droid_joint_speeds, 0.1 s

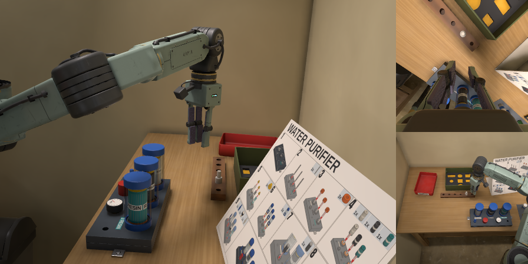R joints 47 112 -80 93 114 -98 20, 729 26 167, -2 0 -100, 49 -87 -1, 28. Torso joints 609. Base. Camera 530 -863 459, 20 94 -29, 98 -20 4

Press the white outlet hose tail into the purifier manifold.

[-0.48, -0.15, -0.34, -0.49, -0.23, 0.15, 0.46, 0.77, 0.006, 0.000, 0.000, 0.00]
